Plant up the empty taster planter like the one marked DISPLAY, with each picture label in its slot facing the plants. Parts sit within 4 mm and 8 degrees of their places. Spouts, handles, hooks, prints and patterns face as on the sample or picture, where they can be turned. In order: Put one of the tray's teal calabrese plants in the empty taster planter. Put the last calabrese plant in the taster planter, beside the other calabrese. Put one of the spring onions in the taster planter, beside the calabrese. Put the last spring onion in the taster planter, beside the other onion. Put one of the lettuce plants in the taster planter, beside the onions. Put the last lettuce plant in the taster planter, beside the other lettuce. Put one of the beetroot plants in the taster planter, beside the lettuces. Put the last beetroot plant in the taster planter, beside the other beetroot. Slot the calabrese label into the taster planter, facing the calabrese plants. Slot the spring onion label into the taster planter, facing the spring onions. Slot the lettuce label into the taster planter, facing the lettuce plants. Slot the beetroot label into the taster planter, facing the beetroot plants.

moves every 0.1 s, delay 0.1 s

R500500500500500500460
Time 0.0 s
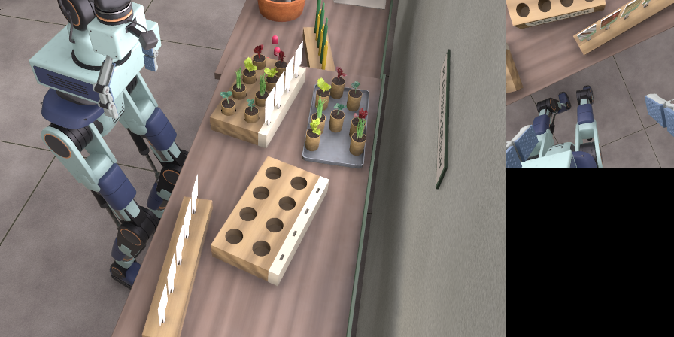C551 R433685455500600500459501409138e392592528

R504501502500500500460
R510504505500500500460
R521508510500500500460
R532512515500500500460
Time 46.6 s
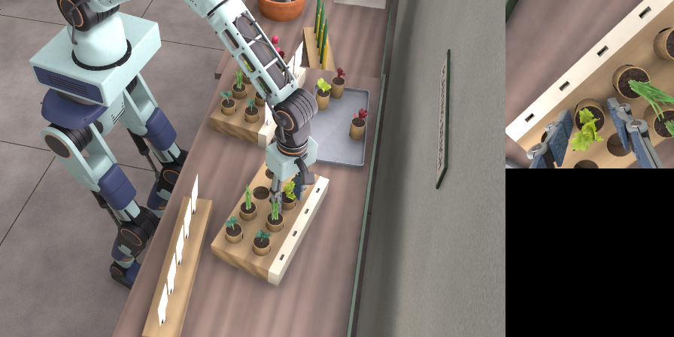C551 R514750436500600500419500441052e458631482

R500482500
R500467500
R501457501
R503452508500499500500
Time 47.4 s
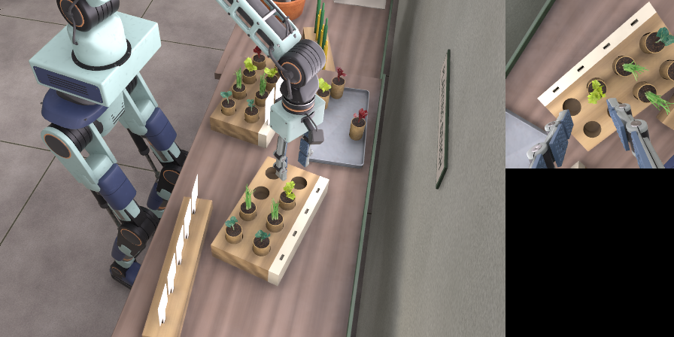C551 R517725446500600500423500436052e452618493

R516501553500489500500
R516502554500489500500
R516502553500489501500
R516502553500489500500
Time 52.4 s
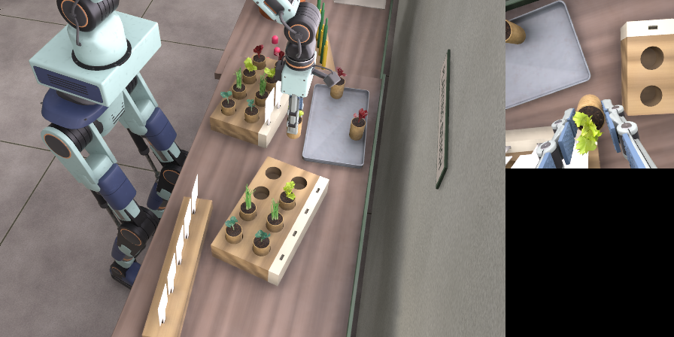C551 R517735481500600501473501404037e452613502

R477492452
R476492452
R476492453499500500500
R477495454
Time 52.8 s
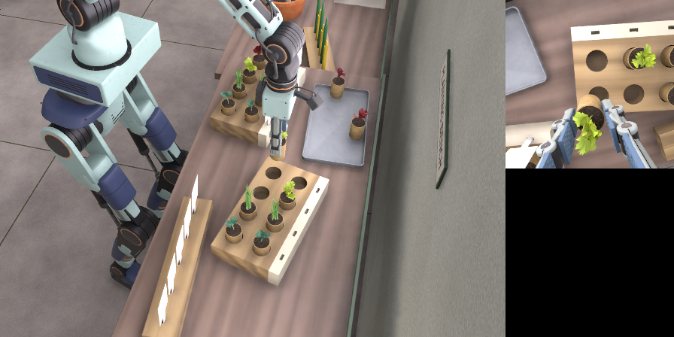C551 R507731460500600501473501404037e445611494

R481505460
R485516470
R492519483
R496516493
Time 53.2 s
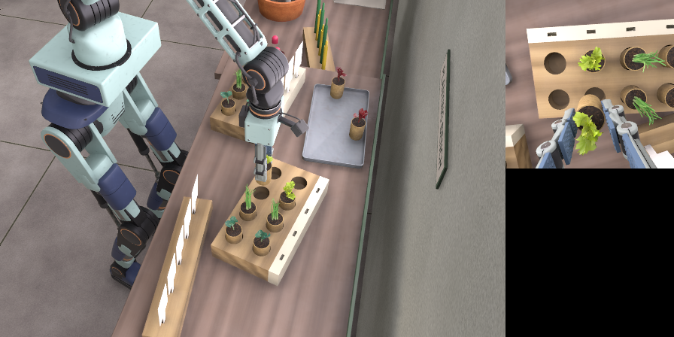C551 R499735445501600500473501404037e441613487

R499510499
hold
hold
hold
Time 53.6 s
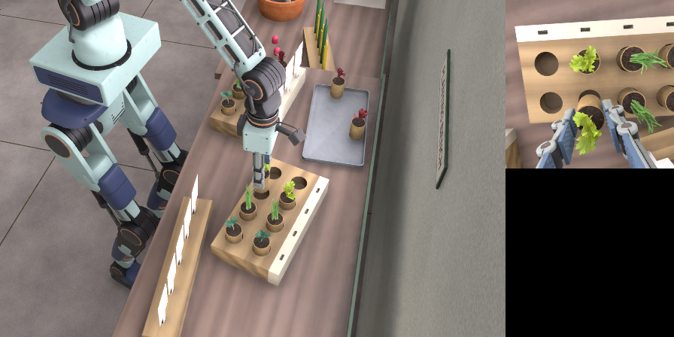C551 R498738444500600500473500404037e443615485

R501507500
R501514500500500501500
R500518500
R500518500
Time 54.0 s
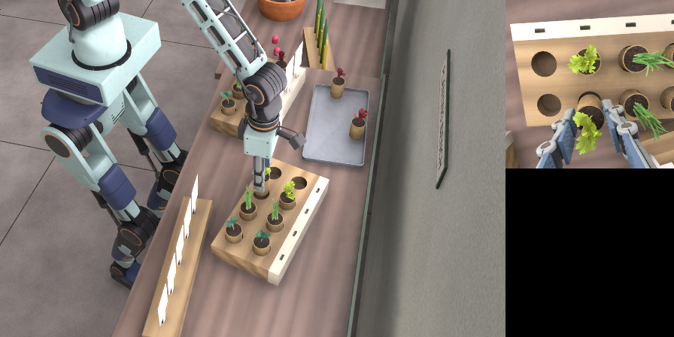C551 R499742444500600500473500404037e444617484

R499518501
R500516500
R500511500
R500505500
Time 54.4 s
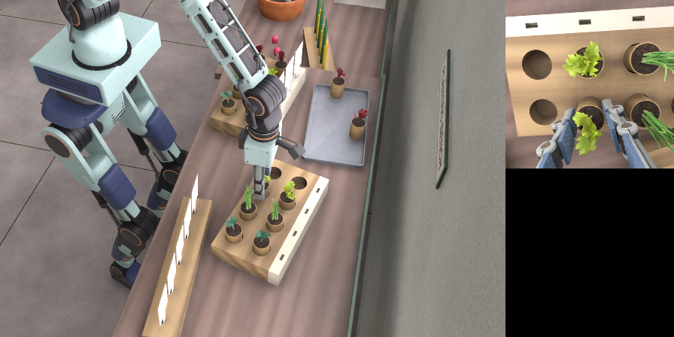C551 R499750444499600500473500404037e447621482

hold
hold
R500501500500500500515
hold
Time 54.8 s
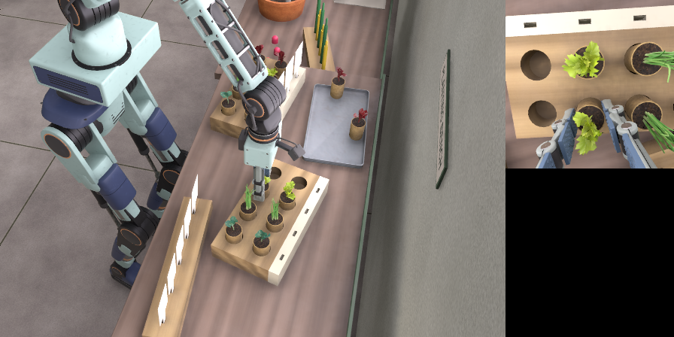C551 R499750444500600500473500404037e447621482

hold
hold
hold
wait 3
R500492500
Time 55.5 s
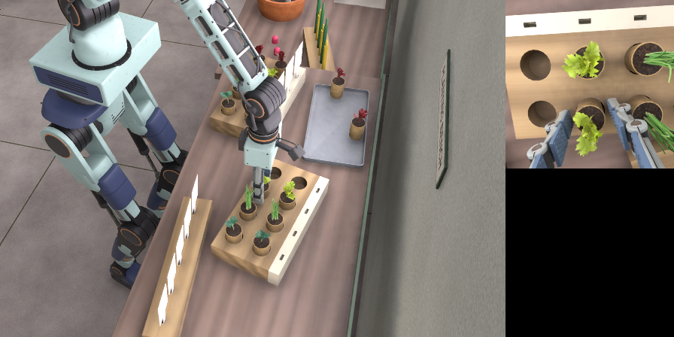C551 R499750444500600500473500404052e447621482

R500482500
R500467500
R502456500
R507453505
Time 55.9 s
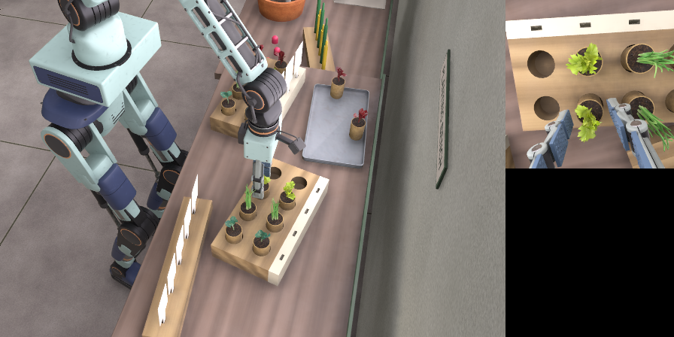C551 R499740444500600500473500404052e443615486

R514459512
R526473523
R536489532
R541499537
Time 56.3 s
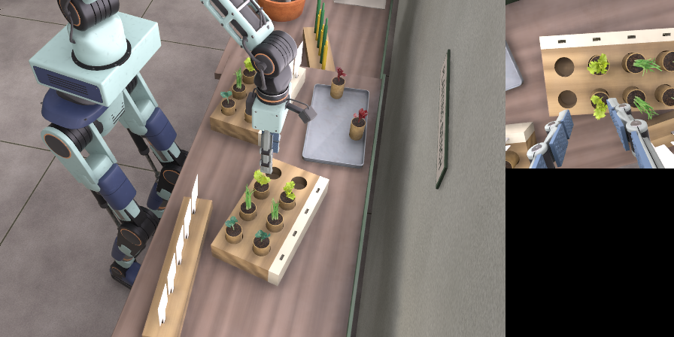C551 R507725451500600500473500404052e444612492

R541502537
R541503538
R541503537
R541503537
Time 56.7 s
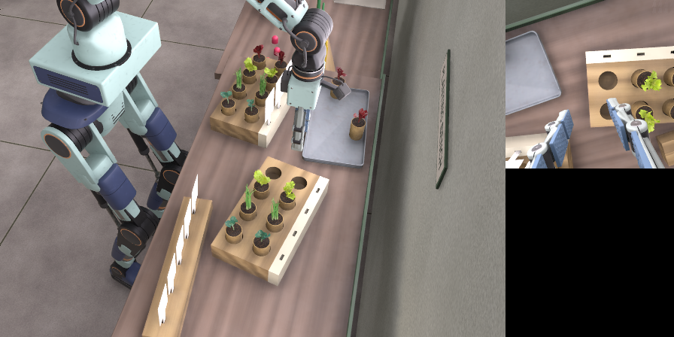C551 R523725465499600500473500404052e452616496

R541502537500499499500
R541502537
R540503537
R540504536
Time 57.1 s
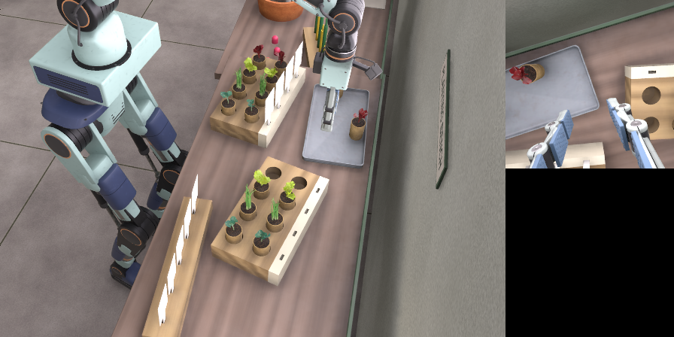C551 R543726483499600500474500403052e466627504

R540505536
R535513531
R527522525
R516523514
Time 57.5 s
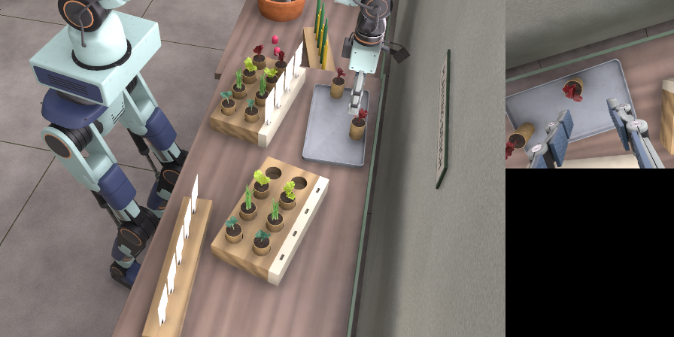C551 R560730497499600500474499403052e477642510

R507519506
R502510501
hold
hold
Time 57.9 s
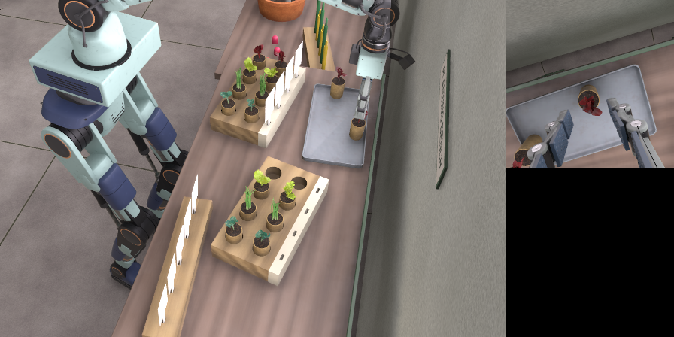C551 R563737500500600500474500403052e479645511

hold
R500510499
R501520500
R501528500
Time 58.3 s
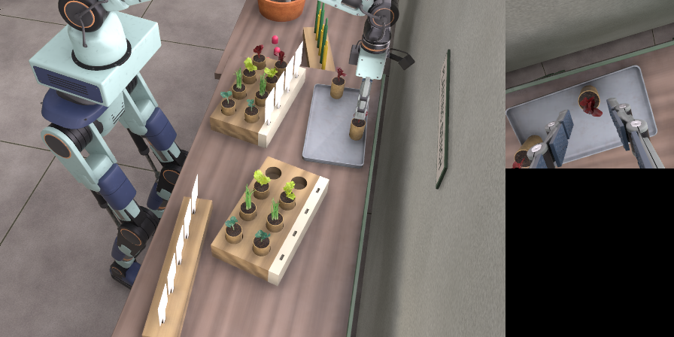C551 R563738500500600500474500403052e479645511

R501530500
R500527500
R500522500
R500514500
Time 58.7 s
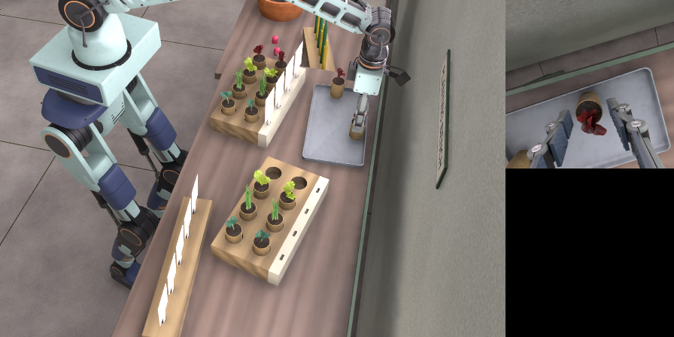C551 R563751500500600500474500403052e482652510

R500508500
hold
hold
R500499500500500500484
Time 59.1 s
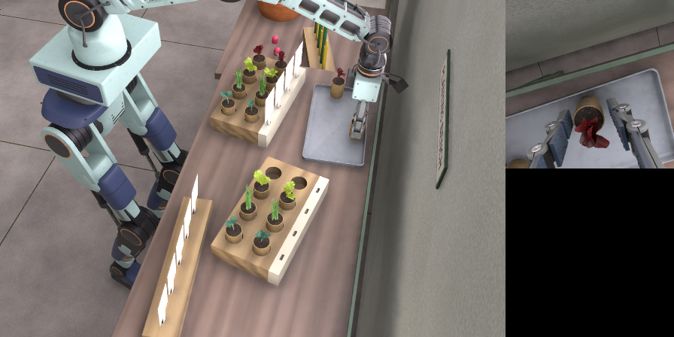C551 R563755500500600500474500403052e482654510

hold
hold
hold
hold
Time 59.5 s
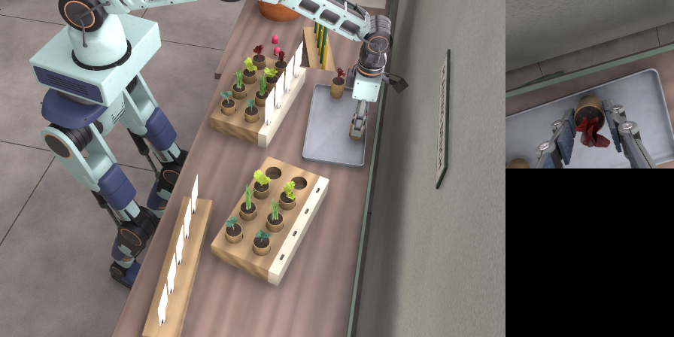C551 R563755500500600500474500403037e482654510

hold
R500494500
R499485498
R495474493500499500500
R489468486500498500500
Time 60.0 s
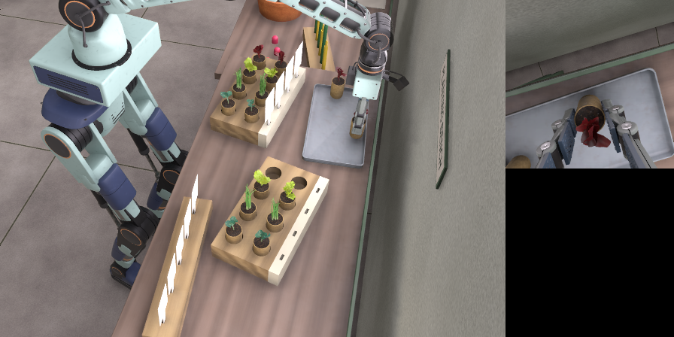C551 R563752500500600500474500403037e482652510

R480471475500497500500
R472480467500495500500
R469485462500494500500e477471476
R469487463500494500500
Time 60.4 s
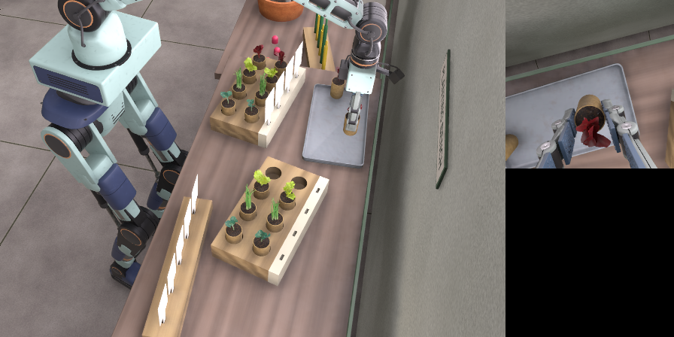C551 R555740490501600500479500402037e474639505

R468488462500494501500
R469489463500495501500
R469489462500495501500
R468488461500494500500
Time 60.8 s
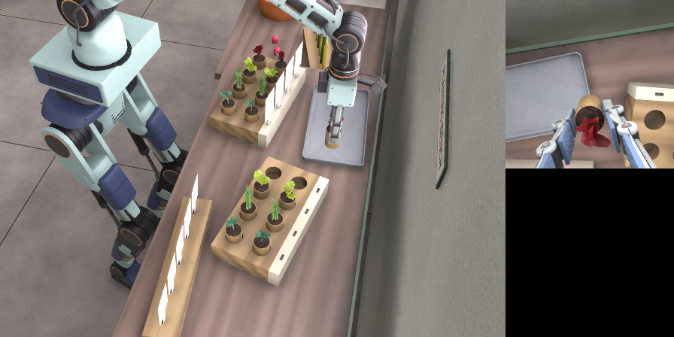C551 R541735474501600500488500401037e464628496

R468489462500494500500
R469493463500495501500
R475505471500496501500
R483517480500497501500
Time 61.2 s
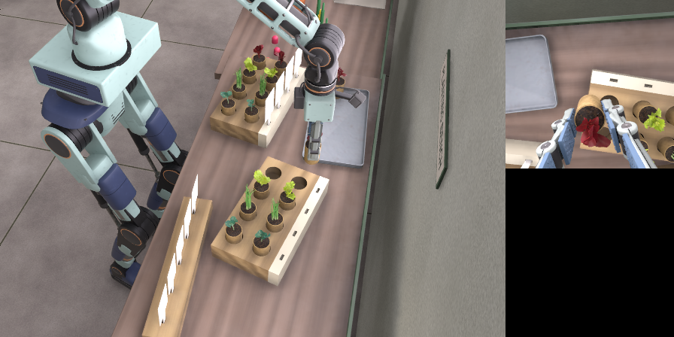C551 R526731457501600500496500400037e454622489

R491519488
R496516495
R499509499
hold
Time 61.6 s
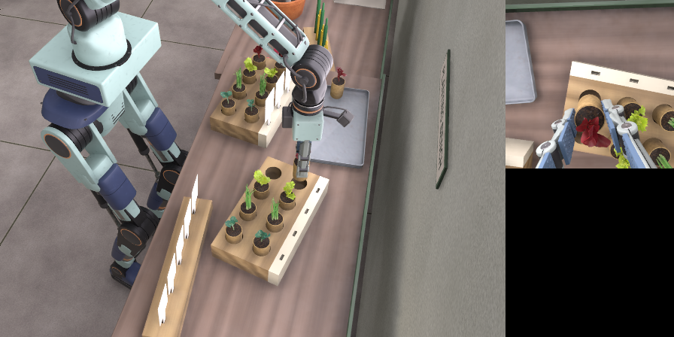C551 R521738452500600500499500400037e454624485

hold
hold
R500507500
R499514500
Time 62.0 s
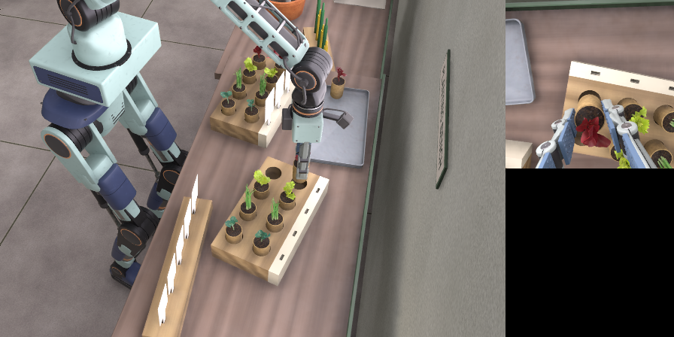C551 R521739452500600500499500400037e454624485

R499518500
R500518500
R500517500
R500516500
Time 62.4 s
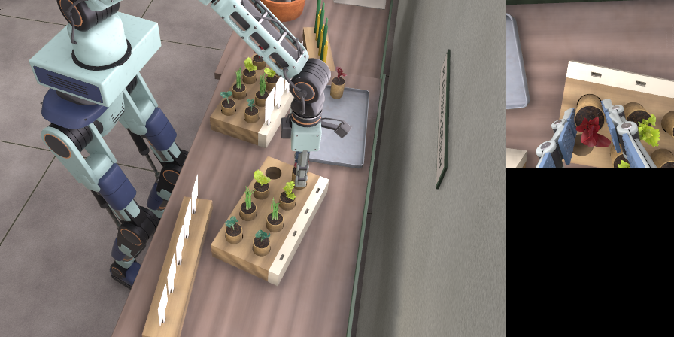C551 R521746452500600500499500400037e456627484

R499511500
R500506500
hold
hold
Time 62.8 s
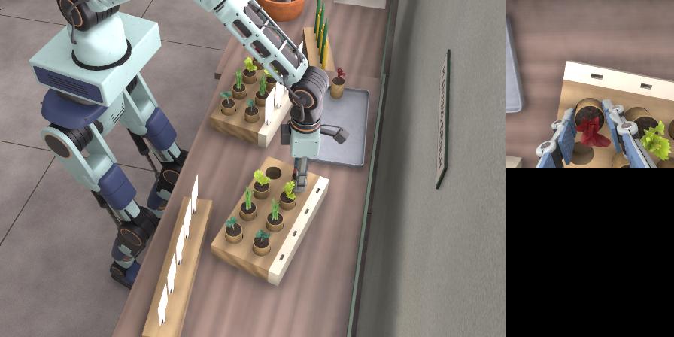C551 R521750451500600500499500400037e457630483

R500501500500499500515
hold
hold
hold
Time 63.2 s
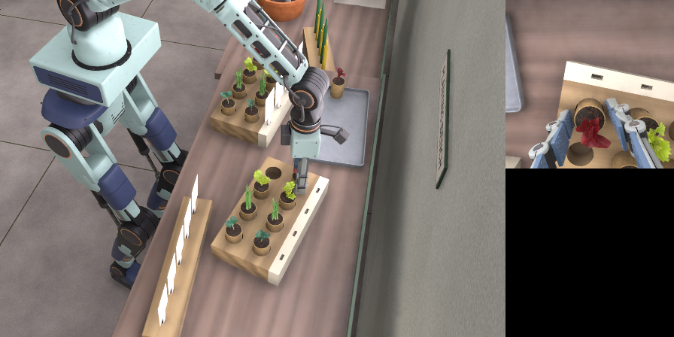C551 R521751451500600500500500400052e458630483

hold
hold
R500492500
R500482500
R500467500
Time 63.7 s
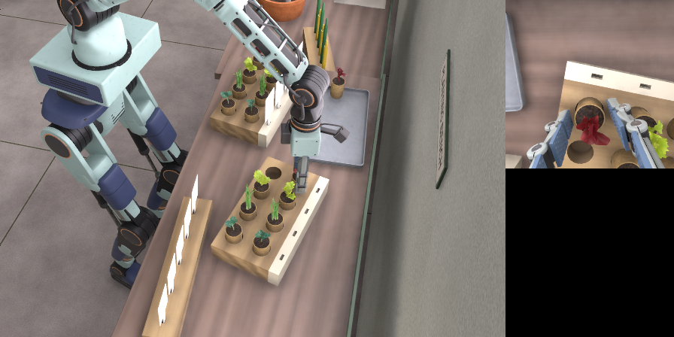C551 R521748452500600500500500400052e457629483

R501455501
R502452506
R505455513
R510469528
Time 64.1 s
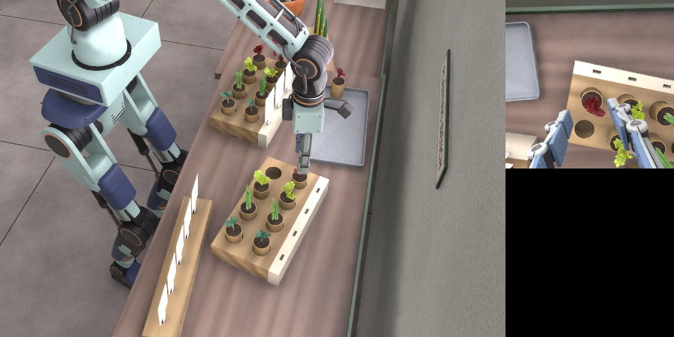C551 R522730453500600500500500400052e452622487

R515485542
R518498551
R519501552500501500500
R518503552
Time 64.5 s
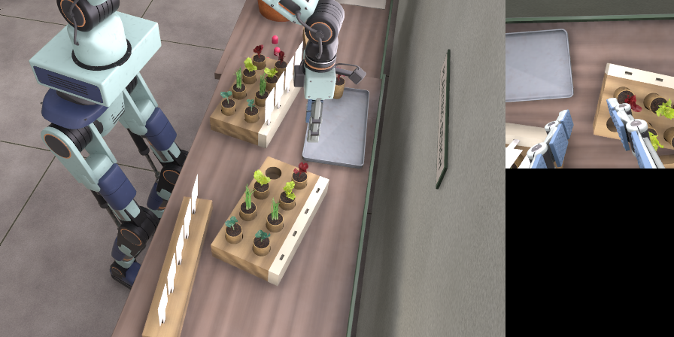C551 R529724471500600499499499400052e453617495

R518503553
R518503553
R518503552
R518503551
